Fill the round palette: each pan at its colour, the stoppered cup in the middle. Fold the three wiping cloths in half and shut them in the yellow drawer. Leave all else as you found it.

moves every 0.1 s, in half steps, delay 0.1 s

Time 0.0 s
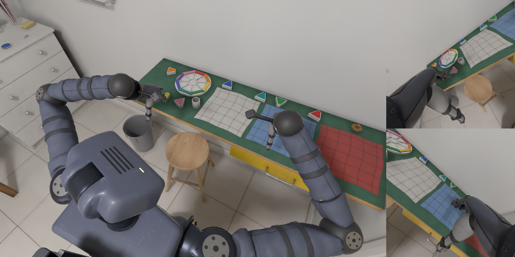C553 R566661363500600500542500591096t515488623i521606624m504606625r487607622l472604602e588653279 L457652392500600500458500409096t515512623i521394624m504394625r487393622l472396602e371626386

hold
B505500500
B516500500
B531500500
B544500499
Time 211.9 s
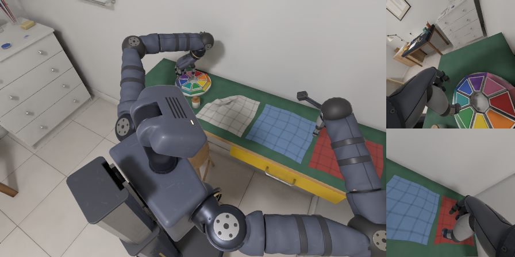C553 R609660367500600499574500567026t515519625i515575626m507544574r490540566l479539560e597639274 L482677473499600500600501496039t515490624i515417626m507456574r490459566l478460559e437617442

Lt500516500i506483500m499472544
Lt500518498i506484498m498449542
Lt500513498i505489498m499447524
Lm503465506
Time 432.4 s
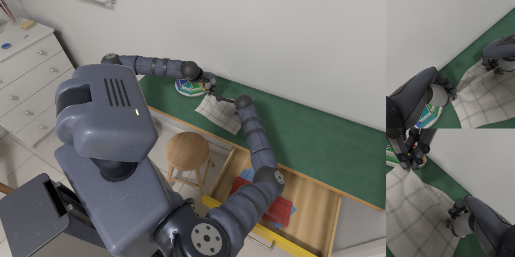C553 R546698423495600508534494594000t516543621i521557624m504558624r487555622l472557609e551658316 L514679441508600500438505422000t515463625i522450626m504451625r487453621l472451609e414629431

hold
Ri500497500
hold
Rm500499500
Rr500499500
Ri500497499l500499500
Rm500499500
Rt500500501i500499499m500501500r500502500l500502500
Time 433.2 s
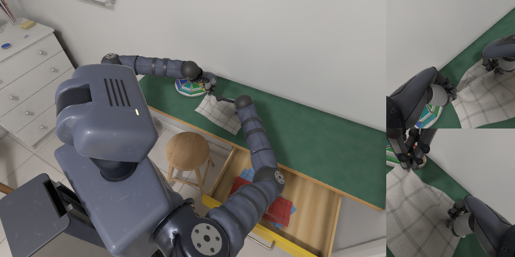C553 R546698423495600508534494594000t516543622i521557625m504558624r487555622l472556609e551658316 L514679441508600500438505422000t515463625i522450626m504451625r487453621l472451609e414629431

Rt499493502i500503500m500503501r500506500l500506500
Rt499489502i500506501m500505501r500508500l500507500
Rl500506500
Rt500494501
hold
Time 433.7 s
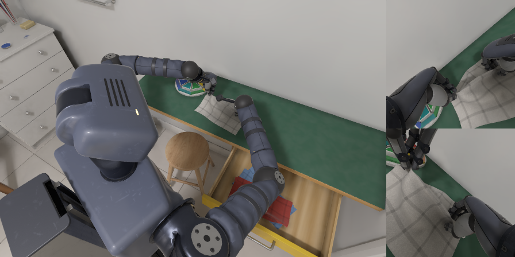C553 R546698423495600508534494594014t515533624i521562625m504562625r487562622l473564609e551658316 L514679441508600500438505422000t515463625i522450626m504451625r487453621l472451609e414629431

hold
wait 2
R502500497
R506500494
R508500491
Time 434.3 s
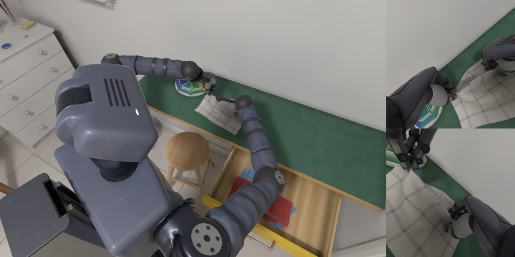C553 R546698423495600508534494594017t515530624i521563625m504563625r487563622l473565609e552659316 L514679441508600500438505422000t515463625i522450626m504451625r487453621l472451609e414629431

R508500491
R507500493
R506500494
R507500493
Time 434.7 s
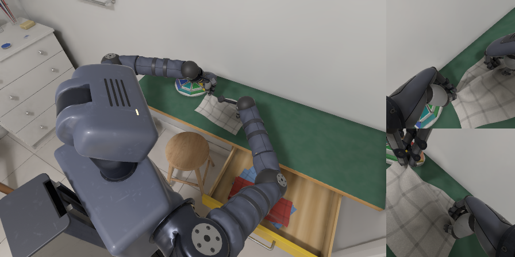C553 R548698421495600508535494594017t515530624i521563625m504563625r487563622l473565609e553659314 L514679441508600500438505422000t515463625i522450626m504451625r487453621l472451609e414629431

R508500491
R510500492
R509500494
R507500493
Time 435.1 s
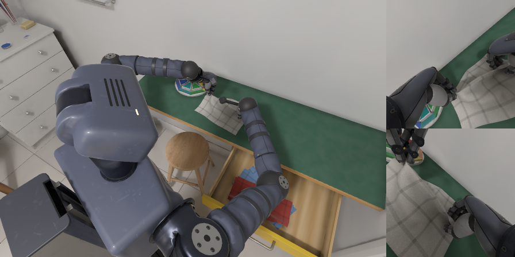C553 R549698419495600508534494594017t515531624i521563625m504563625r487563622l473565609e554659313 L514679441508600500438505422000t515463625i522450626m504451625r487453621l472451609e414629431

R507500493
R507500493
R507500493
R507500493
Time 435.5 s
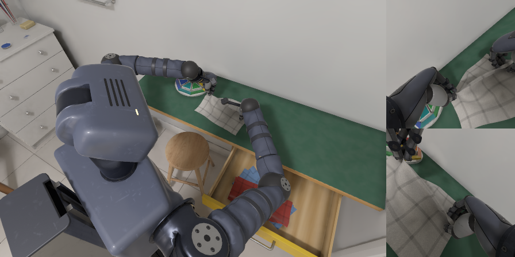C553 R551698418495600508534494594017t515531624i521563625m504563625r487563622l473565609e555659311 L514679441508600500438505422000t515463625i522450626m504451625r487453621l472451609e414629431

R506500494
hold
R501500498
hold
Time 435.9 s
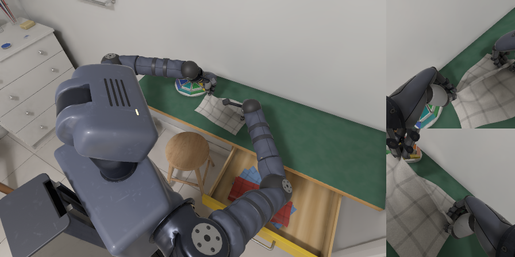C553 R552698417495600508534494594017t515531624i521563625m504563625r487563622l473565609e556660310 L514679441508600500438505422000t515463625i522450626m504451625r487453621l472451609e414629431

hold
R498500496
R494500494t499500500
R493500493
R493500493
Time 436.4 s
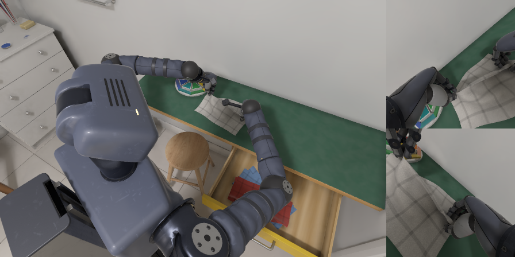C553 R551698416495600508534494594017t515531624i521563625m504563625r487563622l473565609e556660310 L514679441508600500438505422000t515463625i522450626m504451625r487453621l472451609e414629431

R496500495
hold
Rt501500500
hold
Rt500504500i500496500m500496500r500495500l500495500
Ri500495500m500495500
